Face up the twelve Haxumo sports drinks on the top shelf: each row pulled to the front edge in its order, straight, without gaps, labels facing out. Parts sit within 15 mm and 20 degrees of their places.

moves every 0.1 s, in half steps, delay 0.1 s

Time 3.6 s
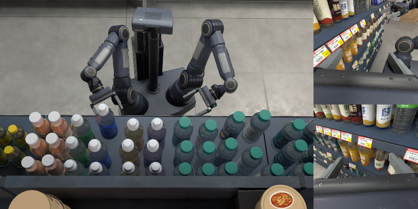C564 R453893424550535421416500446110e456883540 L548893435412528462462506592110e579856529

hold
R514492497496498499500 L501498496498496500500
R533478494488496501500 L504498491494488501500
R558460492477494499500 L506496484488478501500
R578446489469492499500 L509494479486470501500
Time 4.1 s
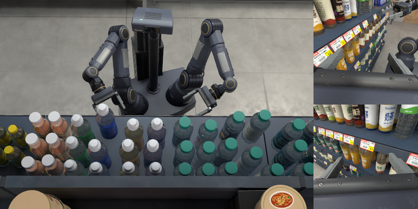C564 R457890423552531420417496445110e456884541 L549892433414526456457508590110e579856531

R584440490464494497500 L511492477484466502500
R584432490464494495500 L513492476484464502500
R574430492465498492500 L513492478484466502500
R571428495465500490500 L513490478484466504500
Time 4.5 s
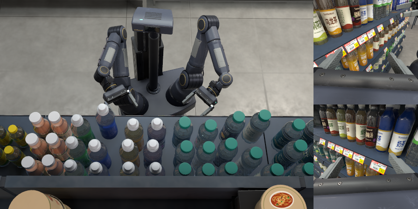C564 R474878421556510417419485443110e453889544 L551891429427519435437517576110e575859539

R565422498464504486500 L513488478484464504500
R555420499465506484500 L514488480486464503500
R539424501471508482500 L512486481489466505500
R526430504477510481500e420498475 L512484483489466505500
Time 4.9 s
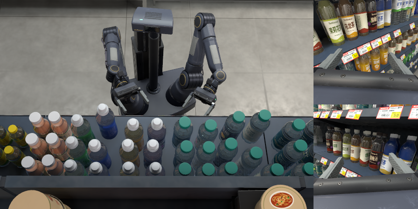C564 R486862420553486416416479451110e445892544 L554889425445510417420522556110e571863547

R516436506483512480500e406494461 L513484485489464507500
R508446506489512482500e401490450 L513482486490464509500
R500448508493514481500e434486459 L511480487492464510500
R494442510497516480500e471484474 L510478491496466509500
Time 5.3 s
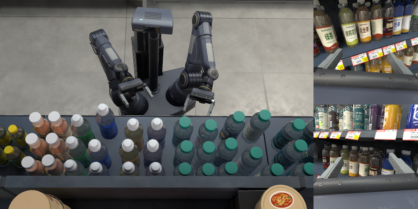C564 R489850421543471414410486460110e428890537 L556885422466501406408521533110e569868552

R488436509501518479500e494482485 L509476496499468513500
R483442508508518482500e496482484 L508468498502468516500
R481450505515516484500 L504466501507472519500
R483454504524514488500 L501462506511478518500
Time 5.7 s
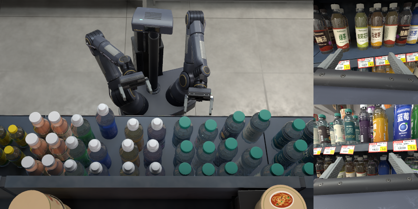C564 R487838423527468409404499471110e425886532 L558879421489499401401512511110e559870556

R487462499532510494500 L499462511513484519500
R495470497537506499500 L497462513515488519500
R501478494538502503500 L496460516517492520500
R507484494536498505500 L492456518524496521500
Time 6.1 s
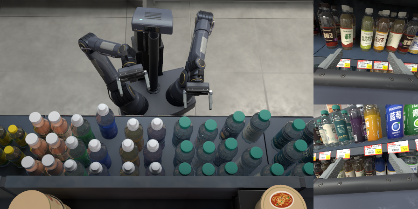C564 R485831423521488403403509478110e418879521 L557872424499508400400498501110e573874558

R510488491535494510500 L489450521528498522500
R512490491534494512500 L485446524530502521500
R517494492534492512500 L486440526531504519500
R518496491532490513500 L486436528535506516500
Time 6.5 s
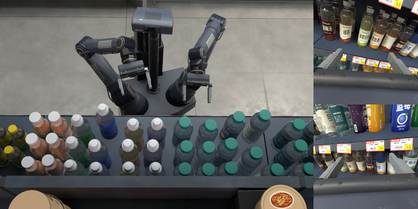C564 R487829422524514404403507476110e418869508 L555861428496527404402482499110e589873551

R520496491532490513500 L488430526535506510500e522460433
R520496491531490515500 L489424523534504504500e511452421
R524498490531488515500 L494422518532502496500
R524498490531486515500 L499420513530498488500
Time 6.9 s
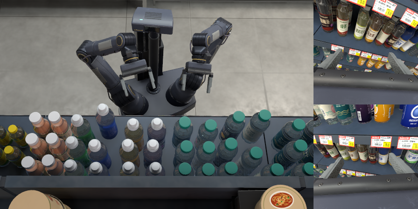C564 R491828421529538412405504470110e422861496 L552846434491549413403477498110e593866539

R525498492531486515500 L505424503524494480500
R527498491529486516500 L512428497518492473500
R523500492524488515500 L513442493512492474500
R517500494519492510500 L512460491507492480500
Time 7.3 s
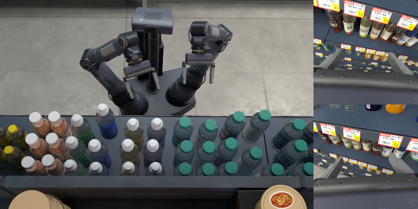C564 R496827419532558425408501461110e428854478 L553831435501563422401492492110e589855518

R510500498512496505500 L507478494503492487500
hold
hold
L502500500500500500500
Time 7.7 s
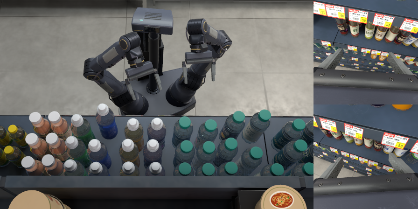C564 R498828418531565430409500459110e433852465 L554828434509564424401500489110e587852507

L502500500
hold
hold
R500498500e498498507 L500496500
R500492500e498492507 L500490500
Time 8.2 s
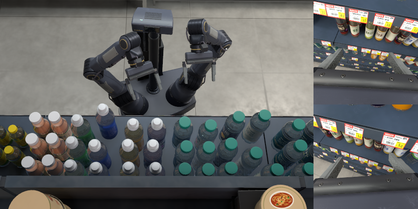C564 R498828419531564430409500459110e433852465 L554828434509564424401500489110e587852507

R499482502e499484504 L498482500e500484500
R499472502e500474502 L499474502e500474500
R500466500e500466502 L500466502e500466502
R500456500e501458496 L500458502e500458500
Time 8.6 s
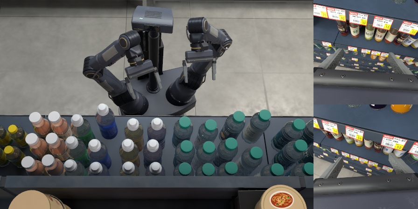C564 R498825419532564430409500459110e433849466 L554824434509564424401500489110e587849507

R500450502e504454484 L500450500e499454494
R500442502e512454466 L498444500e497452486
R502446500e511454470 L500446500e497452488
R502452501e504456491 L500452500e500456498
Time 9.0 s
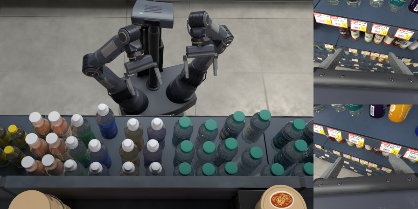C564 R498815419531564430409500459110e434840462 L554815434509564424401500489110e586840505

R498456500e497456505 L500456502e500456502
R499454502e497456503 L499456502e500456502
R500456502e500456498 L500456502e500456500
R500454500e502456493 L498452500e500454498
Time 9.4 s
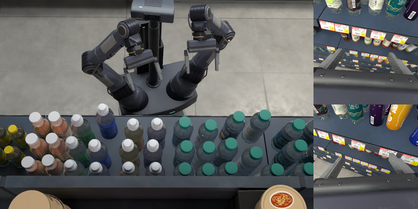C564 R498805419532564430409500459110e434831461 L554805434509564424401500489110e586831505

R500456502e499456502 L498456500e500456500
R500454500e500456498 L499454502e500456500
R500454502e499456504 L500456502e500456502
R500454500e501456498 L500454500e500456498
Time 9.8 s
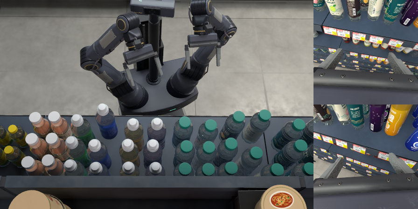C564 R498796419532564430409500459110e435822461 L554796434509564424401500489110e586822505

R499454502e500458500 L500456500e500456500
R498456500e499458502 L500456502e500456502
R500454500e500456498 L500454502e500456500
R500456502e499456502 L499456502e500456502
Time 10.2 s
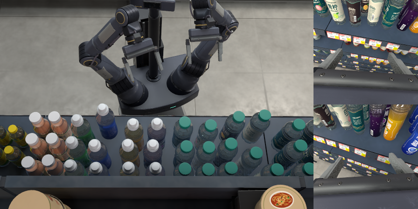C564 R498787418531564430409500459110e435813461 L554787434509564424401500489110e586813505

R500454502e498456500 L500454500e500456500
R500454502e500456498 L498454500e500454500
R500456502e497456505 L500456502e500456502
R500458500e497456505 L500458502e500456502
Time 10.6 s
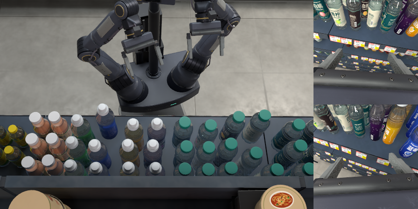C564 R498778419532564430409500459110e435804460 L554778434509564424401500489110e586804505

R499456502e497458505 L500458502e500458502
R498454500e501456496 L498452500e500456498
R500452502e501456496 L498452500e500454498
R500454500e500454500 L499454502e500454500
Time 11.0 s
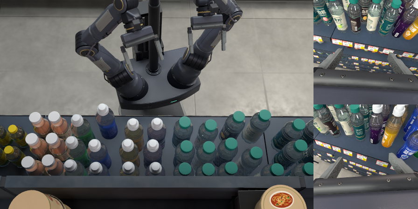C564 R498769419532564430409500459110e435795461 L554769434509564424401500488110e586795505

R500456502e499456502 L500458502e500456502
R500456502e499456502 L500456502e500456502
R500456500e497456503 L500454500e500456502
R500460502e492456518 L500460500e502456508
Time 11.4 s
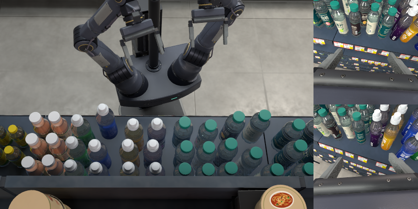C564 R498760418531564430409500459110e435786461 L554760434509564424401500489110e586785505

R499466502e487456538 L499466502e504458516
R499474502e489466532 L500476502e503468514
R499484502e497482511 L501484504e501482506
hold
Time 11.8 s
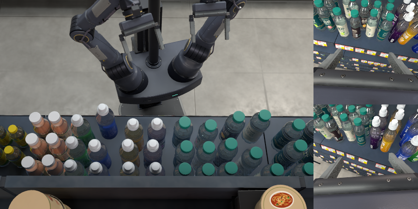C564 R498753418531564430409500459110e433777466 L554753434509564424401500488110e587777507

hold
hold
hold
B501499499
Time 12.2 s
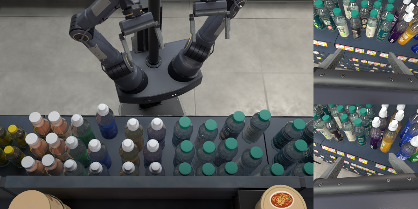C564 R498752418531564430409500459110e433776466 L555752434509564424401500489110e587777507

B504491491
B509478478
B515464464
B519452453
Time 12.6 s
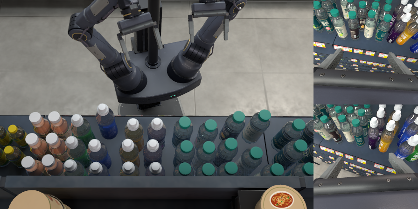C564 R494752417529564429408500461110e429776465 L551752432506564423400499491110e584777502

B522445446
B522444445
B521448449
B518454455
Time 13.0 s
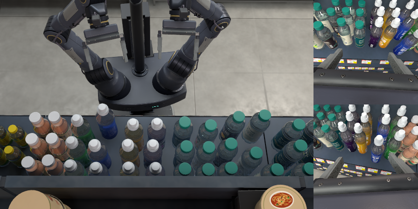C564 R462752405519564426403500475110e407776464 L520752411496565424400500506110e565777478

R501498504 B514467467
B508482481
L510498506
hold
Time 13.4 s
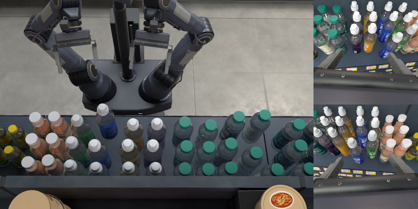C564 R440752401512564424401501485110e391776464 L499752401488565424401500515110e551777463

hold
hold
hold
hold
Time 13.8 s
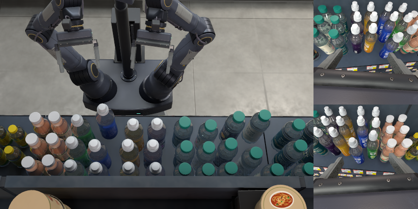C564 R442752401512564424401500485110e391776464 L500752401488564424401500515110e551777463

hold
R502500500500500500460 L500500500500500500460
R498504484502494501460 L494504483502502500460
R494510467504488501460 L487510462506506499460
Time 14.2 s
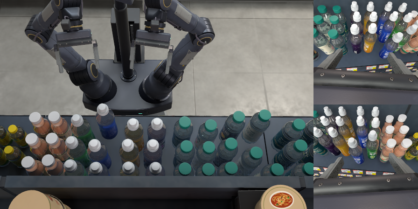C564 R442752401512564424401500485110e391776464 L500752401488564424401500515110e550777463

R490516445509482502500 L481518439510510498500
R489522431511476501460 L475522424510512498460
R489524420511474503465 L473522414512514499468
R487522423511474503500 L471524415512514499500
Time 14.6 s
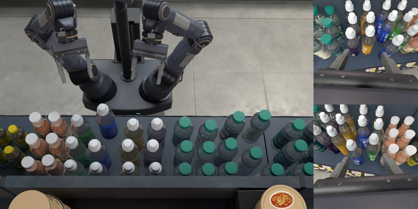C564 R440755391520569430404500473073e391776462 L496755390485569429402500521071e547776457

R490522426511474503500 L474522418512514497500
R490522428509474504500 L475522422509512496500
R492518442507480504500 L478518437507510496500
R494512460505486505500 L485512456506508499500
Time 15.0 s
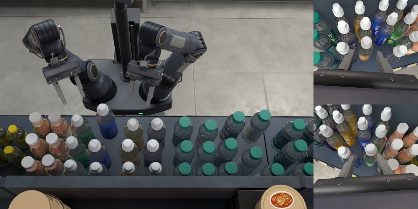C564 R438760375530574440410500456052e391777450 L491760373480575437405500531053e540775444

R498504484503492503500 L493504481
hold
hold
hold
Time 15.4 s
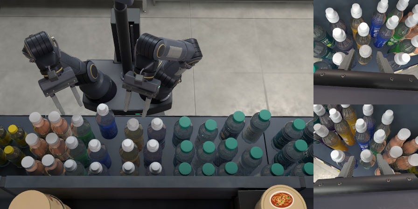C564 R437762369532577445414500449052e392778442 L488762366478577440406500534053e537776438

hold
hold
R501498504 L501498504
hold
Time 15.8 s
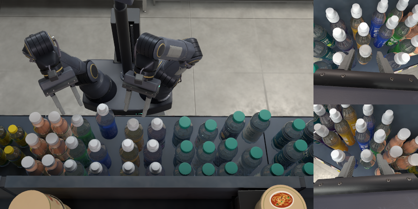C564 R437762369532577445414500449052e392778442 L488762366478577440406500534053e537776439

hold
hold
R507520488 L495520487
R514540474500502498500 L489538474
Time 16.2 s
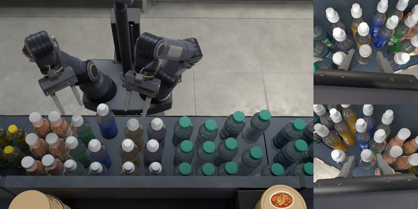C564 R437762370532577444414500449052e392778442 L488762367478577440406500534053e537776439

R516542471 L490542469
R512528481 L493528479
R506514492 L498514490
hold
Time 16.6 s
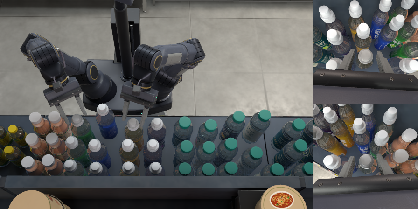C564 R439770364532576444413500450052e390779444 L486769361478577440406500534053e539777438

R501498504
R501498504500498500460 L499498504500500500460
R501498504500500500460 L501500504500500500460
R500498502500500500460 L500500502500500500460
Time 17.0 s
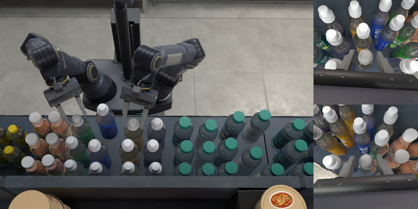C564 R440770364533576444414501450052e390779444 L486770361478577440406500534053e540777438

hold
L501498504500500498460
R501498504500500500463 L501498504500500498464
hold
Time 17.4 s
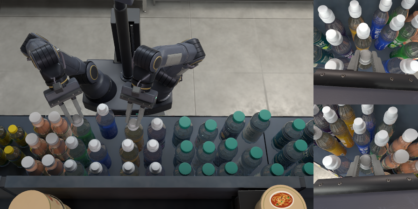C564 R439770364533576444413501450026e390779444 L486770361478577440406500534027e539777438

hold
L501498504500498500500
R501494504500502500500 L501492506500492500500
R501488506500504500500 L502486508500484500500
R499486513498506500500 L501484514498474500500
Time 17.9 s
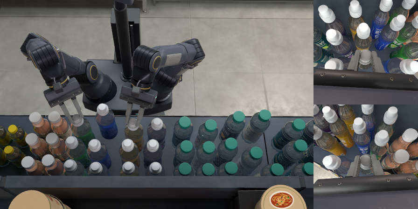C564 R440770364532577444413501450026e390779444 L486770361480577440405500532026e539777438

R497486521498506500500 L499488523498466500500
R497490530498508500500 L500488533498462500500
R498490533500508500500 L499492539498462500500
R498494533500508498500 L499494539498462500500
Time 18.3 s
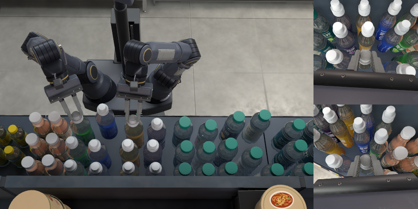C564 R439768367530577443411500454026e390778446 L486768364493577436401500511026e535776438

R498496535500508500500 L500496541500462500500
R498496535498508500500 L498496544500462500500
R497496536498506500500 L498498544500462500500
R498496533500506498500 L499498537500466500500e467494510
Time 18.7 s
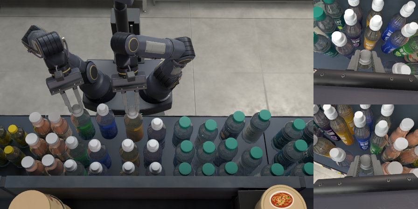C564 R439768373526577441409500459026e390777453 L486767372510577437401500484026e530775439

R499496529500506500500 L497498532500470500500e465492523
R499496523500506500500 L498498527500474500500e460490539
R499498521500506500500 L500500525500472498500e453492544
R499500521500506500500 L502500524498472499500e449494545
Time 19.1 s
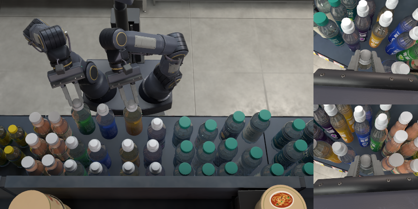C564 R438768378524577440407500463026e391776459 L485768378524577441407500462026e522773444

R500504516498504500500 L501502520498474500500e452496539
R500506510498504500500 L503504514498476500500e460500529
R501504506 L504504507500484500500e473500515
R501502506500502500500 L503500505500492498500e487500507
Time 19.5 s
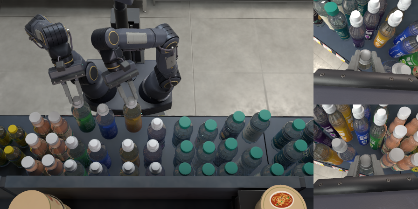C564 R438769381522576439406500467026e392776464 L485769381534577446416500446026e513772451

R501496506 L503496503e497500503
Le500502502
hold
hold
